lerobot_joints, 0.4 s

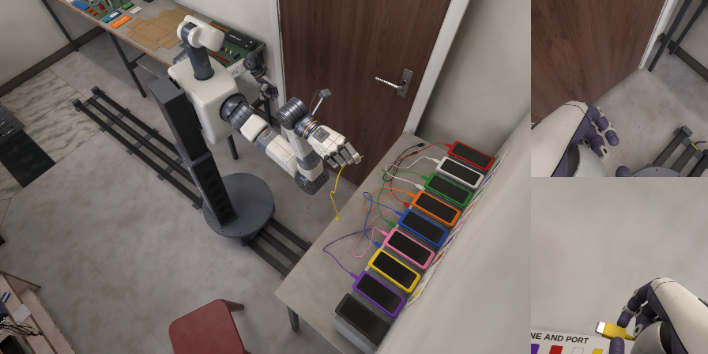R joints 28 71 66 120 -3 -112 15, 133 -710 1337, 28 -67 -68, -21 -74 64, 5, tips 18 33 106, 18 60 108, 7 45 65, -10 42 57, -22 41 52. L joints 15 27 -27 126 52 -96 54, 365 63 841, -51 -44 -74, -86 21 46, 14, tips 17 -26 106, 17 -67 108, 7 -43 74, -10 -40 66, -21 -39 60. Torso joints 663. Base. Camera -317 -1032 2104, 26 48 -84, 79 -60 -10
{"right_j1.pos": 27.6, "right_j2.pos": 70.8, "right_j3.pos": 66.4, "right_j4.pos": 120.4, "right_j5.pos": -2.7, "right_j6.pos": -112.3, "right_j7.pos": 14.6, "right_grip.pos": 5, "right_thumb_x.pos": 17.7, "right_thumb_y.pos": 32.6, "right_thumb_z.pos": 106.4, "right_index_x.pos": 18.4, "right_index_y.pos": 59.5, "right_index_z.pos": 108.2, "right_middle_x.pos": 6.7, "right_middle_y.pos": 44.7, "right_middle_z.pos": 64.7, "right_ring_x.pos": -10.4, "right_ring_y.pos": 42.1, "right_ring_z.pos": 57.5, "right_little_x.pos": -21.5, "right_little_y.pos": 40.7, "right_little_z.pos": 52.3, "left_j1.pos": 14.8, "left_j2.pos": 27.0, "left_j3.pos": -27.0, "left_j4.pos": 126.3, "left_j5.pos": 51.9, "left_j6.pos": -96.4, "left_j7.pos": 54.4, "left_grip.pos": 15, "left_thumb_x.pos": 17.1, "left_thumb_y.pos": -26.2, "left_thumb_z.pos": 106.2, "left_index_x.pos": 17.2, "left_index_y.pos": -67.3, "left_index_z.pos": 107.8, "left_middle_x.pos": 6.5, "left_middle_y.pos": -43.2, "left_middle_z.pos": 74.4, "left_ring_x.pos": -9.7, "left_ring_y.pos": -39.9, "left_ring_z.pos": 65.9, "left_little_x.pos": -21.3, "left_little_y.pos": -38.8, "left_little_z.pos": 59.7, "t1.pos": 662.6, "forward.pos": 0.0, "left.pos": 0.0, "turn_left.pos": 0.0}

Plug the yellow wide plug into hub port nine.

{"right_j1.pos": 27.6, "right_j2.pos": 70.8, "right_j3.pos": 66.4, "right_j4.pos": 120.4, "right_j5.pos": -2.7, "right_j6.pos": -112.3, "right_j7.pos": 14.6, "right_grip.pos": 0, "right_thumb_x.pos": 18.0, "right_thumb_y.pos": 34.7, "right_thumb_z.pos": 105.1, "right_index_x.pos": 19.2, "right_index_y.pos": 54.7, "right_index_z.pos": 106.0, "right_middle_x.pos": 6.7, "right_middle_y.pos": 44.8, "right_middle_z.pos": 64.8, "right_ring_x.pos": -10.6, "right_ring_y.pos": 42.4, "right_ring_z.pos": 57.4, "right_little_x.pos": -21.1, "right_little_y.pos": 40.7, "right_little_z.pos": 52.2, "left_j1.pos": 14.8, "left_j2.pos": 27.0, "left_j3.pos": -27.0, "left_j4.pos": 126.3, "left_j5.pos": 51.9, "left_j6.pos": -96.4, "left_j7.pos": 54.4, "left_grip.pos": 15, "left_thumb_x.pos": 17.1, "left_thumb_y.pos": -25.6, "left_thumb_z.pos": 106.8, "left_index_x.pos": 17.1, "left_index_y.pos": -67.2, "left_index_z.pos": 107.9, "left_middle_x.pos": 6.6, "left_middle_y.pos": -43.3, "left_middle_z.pos": 74.6, "left_ring_x.pos": -9.7, "left_ring_y.pos": -39.9, "left_ring_z.pos": 65.9, "left_little_x.pos": -20.8, "left_little_y.pos": -38.8, "left_little_z.pos": 59.1, "t1.pos": 662.6, "forward.pos": 0.0, "left.pos": -0.2, "turn_left.pos": 0.0}
